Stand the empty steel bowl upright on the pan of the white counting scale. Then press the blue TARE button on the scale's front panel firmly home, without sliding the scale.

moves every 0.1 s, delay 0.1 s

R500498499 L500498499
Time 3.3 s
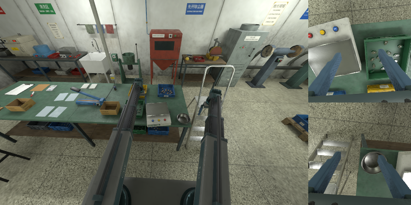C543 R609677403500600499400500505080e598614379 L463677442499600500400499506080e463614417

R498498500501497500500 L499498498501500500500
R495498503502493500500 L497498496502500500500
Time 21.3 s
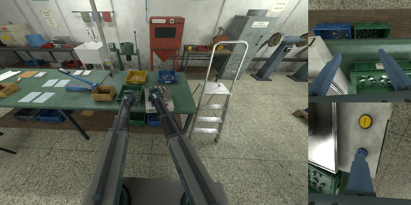C543 R492672432496591542509542410000e503614381 L449673423499593538400500497080e451614374

hold
R501500499498500499500
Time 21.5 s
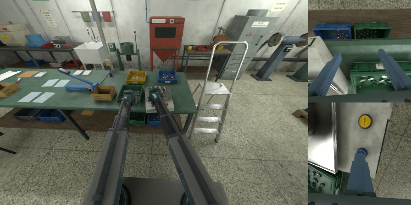C543 R492672432496591542509542410000e502614381 L449673423499593538400500497080e451614374

R501502499496500499500
R501503499495500500500
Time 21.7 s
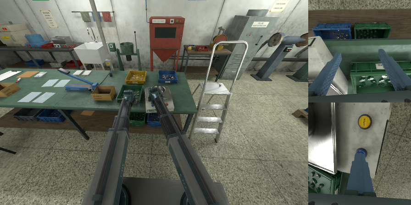C543 R493672432497592539509539408000e502614382 L449673423499593538400500497080e451614374

R501503499494500500500
R501503499495500499500
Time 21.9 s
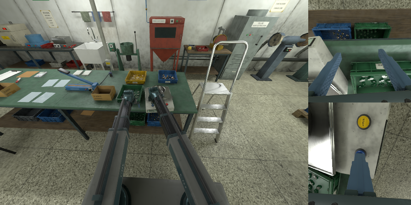C543 R493673432497593536509536407000e502614384 L449673423499593538400500497080e451614374

R500502499496500499500
R500501499497500500500
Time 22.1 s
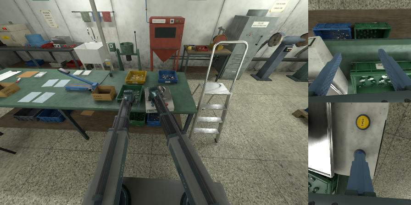C543 R493674432497595532509532406000e502614386 L449673423499593538400500497080e451614374

R500500499498500500500
R500499499499500500500
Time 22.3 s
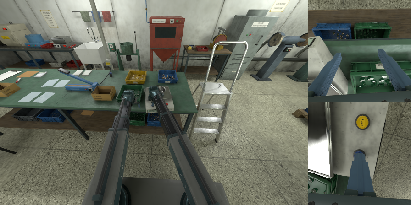C543 R493674432497595530509530405000e502614388 L449673423499593538400500497080e451614374

R500499499
hold
hold
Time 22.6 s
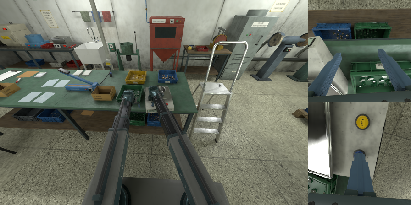C543 R493675432498596529509530405000e502614388 L449673423499593538400500497080e451614374

R500497499 L501496499
R500490499e500492501 L501490499e500492500
R500481499e500484500 L500481499e500484500
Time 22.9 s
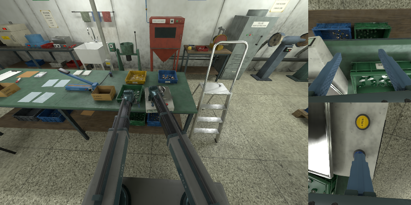C543 R493675432498596529509529405000e502614388 L449673423499593538400500497080e451614374

R500474499e501479499 L500474499e499479499
R501471499e501478498 L500471499e500478497
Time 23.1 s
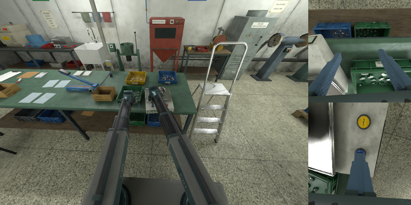C543 R493675432497596529509529405000e502614388 L449673423499593538400500497080e451614373

R501470499e501478498 L500471499e500478497
R500472500e500479500 L500472500e500479499
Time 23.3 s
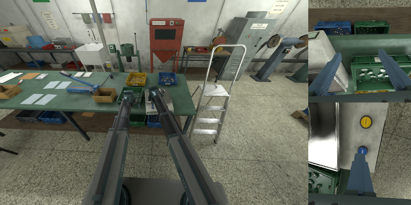C543 R493674432497595530509530405000e502614388 L449672423499592539400500497080e451614373

R500477500e499479504 L500477500e500479503
R500486499e500486504 L501486499e500486504
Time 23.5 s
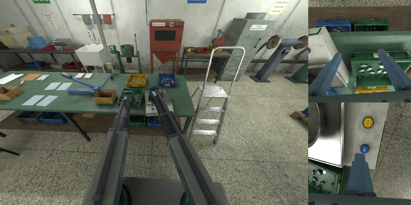C543 R493674432497595530509530405000e502613388 L449672423499592539400500497080e451613373

hold
hold
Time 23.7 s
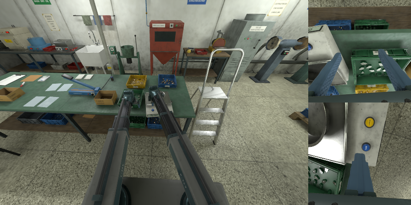C543 R493675432497596529509529405000e502614388 L449673423499593538400500497080e451614374

hold
L500498499
